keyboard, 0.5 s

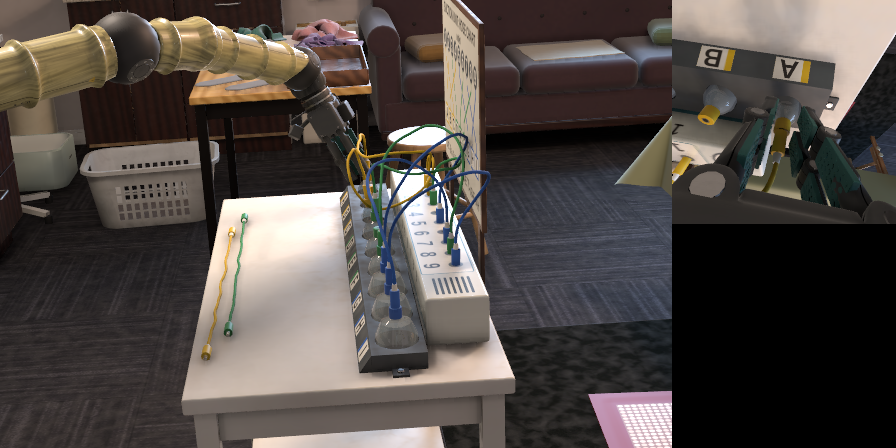R 4 637 2148, 44 89 -7, 14 1 99, 25. Base. Camera 1515, -2 33 94, 100 6 0

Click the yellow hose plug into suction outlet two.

> a36 r76 w1
